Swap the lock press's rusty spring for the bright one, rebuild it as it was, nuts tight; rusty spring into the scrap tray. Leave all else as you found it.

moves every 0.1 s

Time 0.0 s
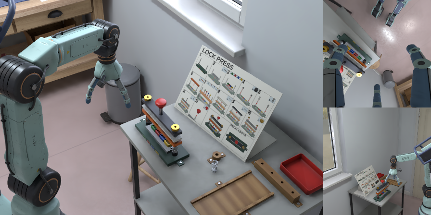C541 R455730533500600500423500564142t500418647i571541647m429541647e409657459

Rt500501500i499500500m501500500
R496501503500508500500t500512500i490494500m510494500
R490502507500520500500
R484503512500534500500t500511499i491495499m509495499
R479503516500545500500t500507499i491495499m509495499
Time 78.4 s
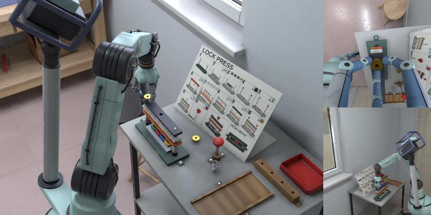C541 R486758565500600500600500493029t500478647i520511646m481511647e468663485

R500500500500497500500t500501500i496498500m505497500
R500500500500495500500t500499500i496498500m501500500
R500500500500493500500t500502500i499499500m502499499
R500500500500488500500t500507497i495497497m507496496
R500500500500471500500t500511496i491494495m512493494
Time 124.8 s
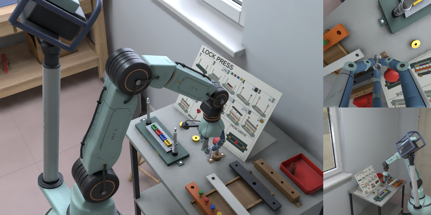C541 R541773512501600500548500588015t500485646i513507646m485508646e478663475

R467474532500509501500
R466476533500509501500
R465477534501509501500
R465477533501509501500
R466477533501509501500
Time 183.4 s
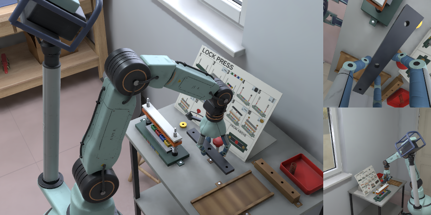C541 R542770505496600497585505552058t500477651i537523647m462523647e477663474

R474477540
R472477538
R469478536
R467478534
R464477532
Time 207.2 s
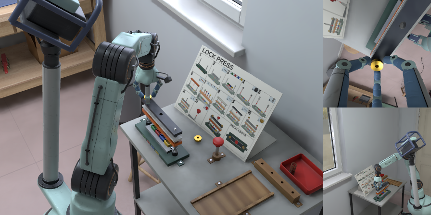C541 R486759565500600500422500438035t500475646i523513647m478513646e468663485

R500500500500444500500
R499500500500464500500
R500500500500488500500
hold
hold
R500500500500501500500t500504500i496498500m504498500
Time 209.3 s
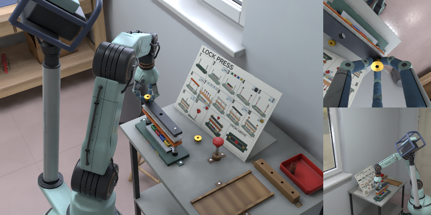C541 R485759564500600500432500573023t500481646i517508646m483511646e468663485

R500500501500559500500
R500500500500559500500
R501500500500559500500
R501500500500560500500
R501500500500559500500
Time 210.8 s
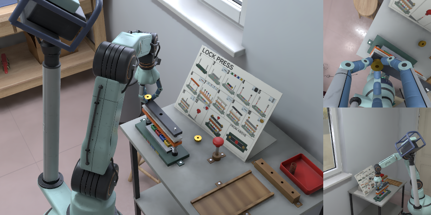C541 R486759565500600500546500411023t500480646i517509646m483510646e468663486

R499500499500555500500m512489493
R499500499500534500500
R499500499500513500500
hold
hold
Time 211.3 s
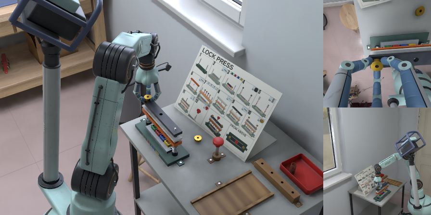C541 R486759565500600500495500400023t500480646i517509646m483510646e468663485

R499500500500497500500t500508497i489497496m509493496
R499500500500492500500t500503499i496499499m503497499
R499500499499472500500t500499500i501500500m499500500
R499500499499451500500t500497500i503501500m498502500
R499500500500441500500t500497500i503502500m497502500
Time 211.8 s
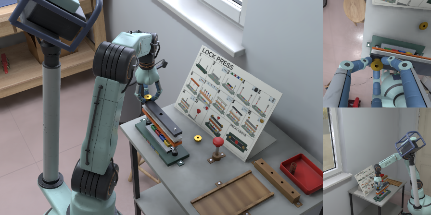C541 R486759565500600500523500403026t500478647i518509647m481509647e468663486

R500500500500440500500
R500500500500440500500
R500500500500440500500i501500500
R500500500500440500500t500499500i501501500m500501500
R500500500500440500500m499501500
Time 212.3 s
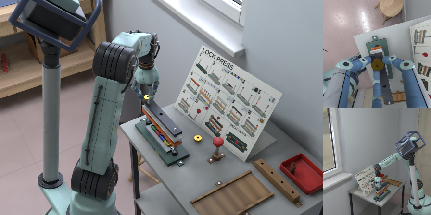C541 R485759565500600500599500490032t500476647i521511647m479512647e468663486

R500500500500441500500i501501500
R500500500500441500500
R500500500500440500500
R500500500500439500500
R500500500500441500500
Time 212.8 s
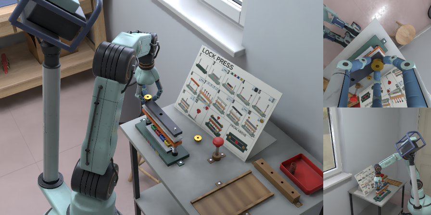C541 R485759565500600500553500585034t500475647i522512647m478513647e468663485

R500500500500440500500
R500500500500441500500
R500500500500440500500
R500500500500440499500
R500500500500440499500
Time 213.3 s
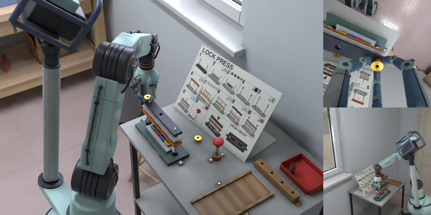C541 R485759565500600500447500585034t500475647i522512647m478513647e468663485

R500500500500440500500
R501500500500441500500
R501500500500441500500
R500500500500440499500
R499500500500440499500
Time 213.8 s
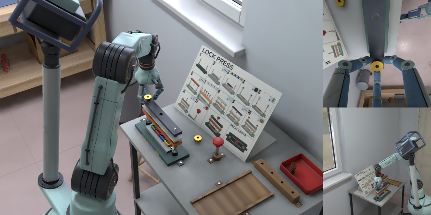C541 R486759565500600500400500500034t500475647i522512647m478513647e468663485

R499500500500440500500
R500500500500440500500
R501500500500444500500
R500500500500466500500
R500500500500488500500
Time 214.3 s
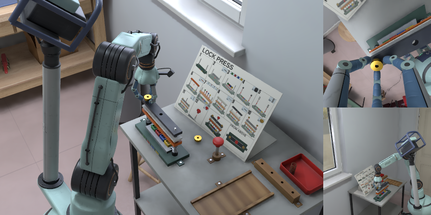C541 R485759565500600500453500412034t500475647i522512647m478513647e468663485

hold
hold
R500500500500502500500t500505500i495498500m505498500
R500500500500503500500
R500500500500503500500t500505500i495497500m505497500
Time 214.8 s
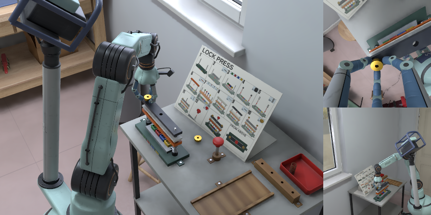C541 R485759565500600500453500412028t500478647i519511647m481511647e468663485

R500500500500504500500t500500499i495497500m505497500
R500500500500507500500t500502499i498499499m502499499
R500500500500513500500t500506498i494496497m506496497
R500500500500530500500t500511496i489494494m511493494
R500500500500548500500i489495495m510493495
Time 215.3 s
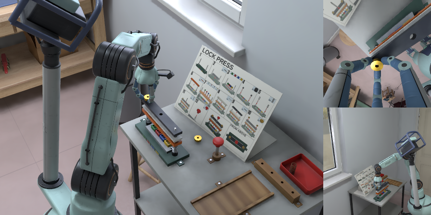C541 R485759565500600500432500427025t500479647i517509647m483511647e468663485

R500500500500556500500i489495495
R500500500500559500500t500510496i488494494m511492494
R500500500500559500500t500511495i486493493m512491493
R500500500500558500500m513491493
R500500500500559500500
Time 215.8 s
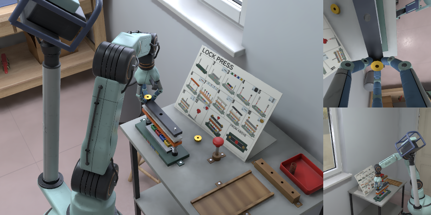C541 R485759565500600500404500527024t500480646i517510647m483510646e468663485

R500500500500558501500
R500500500500559501500
R500500500500560500500
R500500500500558500500
R500500500500559500500
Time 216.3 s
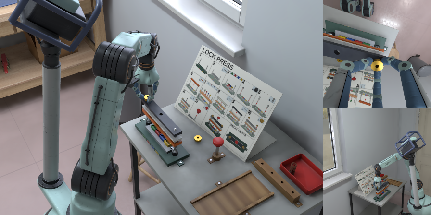C541 R485759565500600500480500598024t500480646i517510647m483510646e468663486

R500499500500559500500
R500499500500559500500
R500500500500559500500
R500500500500558500500
R500500500501559500500
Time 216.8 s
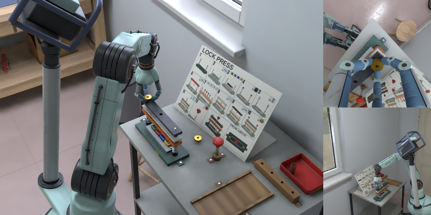C541 R485759565500600499578500563024t500480646i517510647m483510646e468663486

R500500500501560500500
R500499500500559500500
R500500500500560500500i485492492
R500500500500559500500
R500499499500560500500
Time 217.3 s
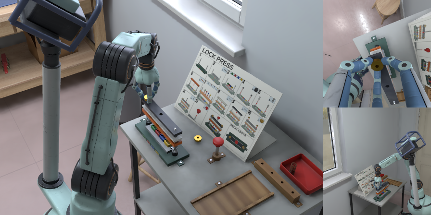C541 R485759565500600500595500469024t500480646i517510647m483510646e468663486

R500500500500559500500
R500500500501558500500
R500499500501559500500
R500500500500556500500
R500500500500535500500
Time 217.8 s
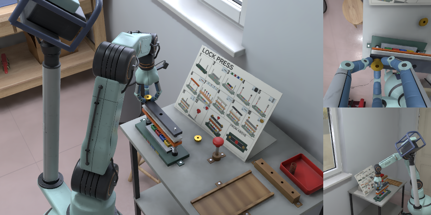C541 R485759565500600500506500400024t500480646i517510646m483510646e468663486

hold
Rt500509497i487494494m510492495
Rt500507498i489495495m508493496
Rt500506498i492496496m506495497
R500500500500499500500t500502499i497498499m503498499
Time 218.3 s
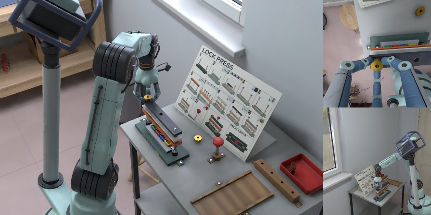C541 R485759565500600500495500400024t500479647i517510647m483510647e468663485

R500500500500493500500t500499499i501500500m500501500
R500500500500473500500t500497500i503501500m498502500
R500500500500452500500t500496500i504502500m497502500
R500500500500444500500t500497500
R500500500500441500500t500499500
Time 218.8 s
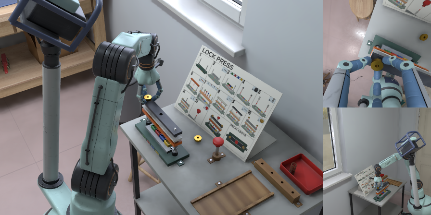C541 R485759565500600500553500415032t500475647i520512647m480512647e468663485

R500500500500441500500
R500500500500441499500
R500500500500441499500t500499500i501500500m499500500
R500499500499441500500
R500500500499441500500
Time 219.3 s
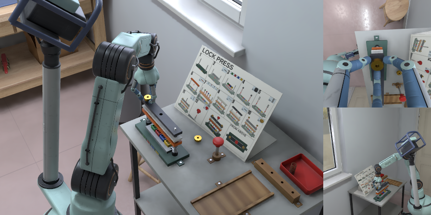C541 R485759565500600500600500509034t500475647i522512647m478512647e468663486

R500500500500440500500
R500500500500441500500
R500500500500441500500
R500500500500441500500
R500500500500441500500
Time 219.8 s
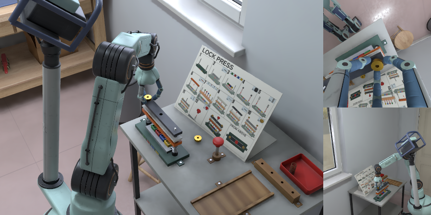C541 R485759565500600500536500593035t500475647i522512647m478512647e468663485

R500500500500441500500
R500500500500442500500
R500500500500440500500
R500500500500440499500
R500500500500441499500
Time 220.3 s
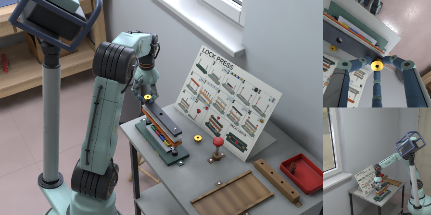C541 R485759565500600500432500574035t500475647i522512647m478512647e468663485

R500500500500440500500
R500500500499442500500
R500500500500441499500
R500500500500441500500
R500500500500445500500
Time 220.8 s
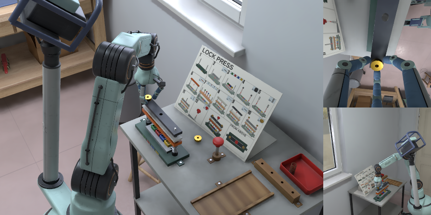C541 R485759565500600500404500471035t500475647i522512647m478512647e468663485

R500500500500466500500
R500500500
R500500500500498500500
hold
hold
R500500500500501500500t500505500i495497500m505497500
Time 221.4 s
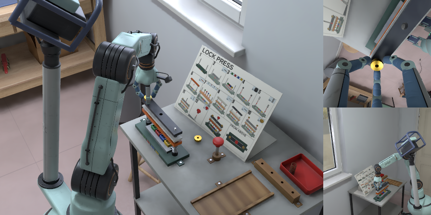C541 R485759565500600500418500443035t500475647i522512647m478512647e468663486

R500500500500503500500
R500500500500504500500t500505500i495497500m505497500
R500500500500504500500t500500499i494497500m505497500
R500500500500506500500t500505498i493497497m506497497
R500500500500510500500t500513494i483491490m517491490
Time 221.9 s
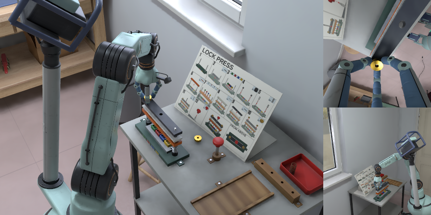C541 R485759565500600500413500450026t500478646i518509648m482510648e468663486

R500500500500515500500t500521490i474486482m526485482
R500500500500520500500t500522489i472486481m527483481
R500500500500530500500
R500499500500540500500i472488482
R500499500500544500500
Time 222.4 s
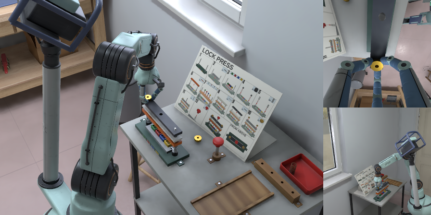C541 R485759565500600500401500488022t500481646i517507646m484510646e468663486

R500499500500545500500m526482481
R500499500500546500500
R500499500500546500500
R500499500500545500500
R500499500500546500500
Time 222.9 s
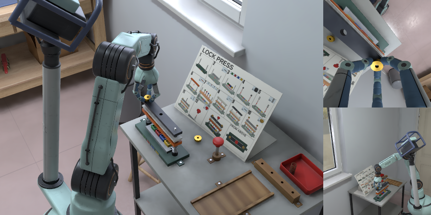C541 R485759565500600500431500572022t500481646i517508646m484510646e468663486

R500499500500542500500
R501499500500537500500i471489482
R501499500500535500500
R500499500500535500500
R501499500500535500500
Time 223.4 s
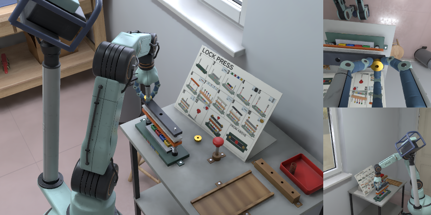C541 R485759565500600500489500599022t500481646i517508646m484510646e468663486

R501499500501534500500
R501499499501535500500
R501499499500535500500m526481481
R501499500500534500500
R500499499500535500500
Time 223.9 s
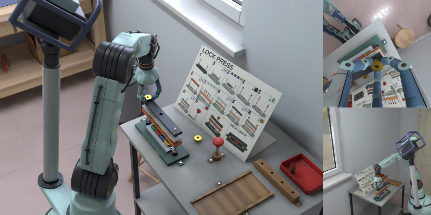C541 R485759565500600500557500582022t500481646i517508646m484510646e468663486

R500499499500535500500
R501499499500534500500t500519490i470490481m525480481
R500499499500534500500
R500499499500533500500i468493481m523478481
R500499499500526500500
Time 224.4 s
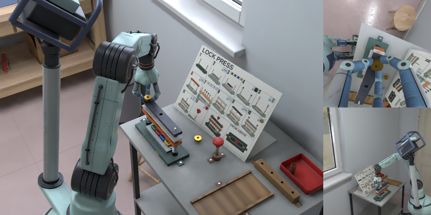C541 R485759565500600500594500533022t500481645i518505646m486513646e468663486

R500499499500517500500i467496481m521475481
R500500500500496500500
hold
Ri467497481m521474481
hold
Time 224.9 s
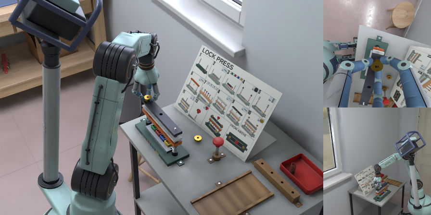C541 R485759565500600500596500529022t500481645i517506646m485512646e468663486

hold
R500499499t500514493i476498488m517482487
Rt500504498i493499497m505494497
Rt500499500i501501500m499500500
R500497499t500497500i503502500m497501500
R500489499t500495500i505504500m494502500
R501480499501499500500t500484500i512510499m485506499
R507476500500490500500t500487501i511510500m488505500
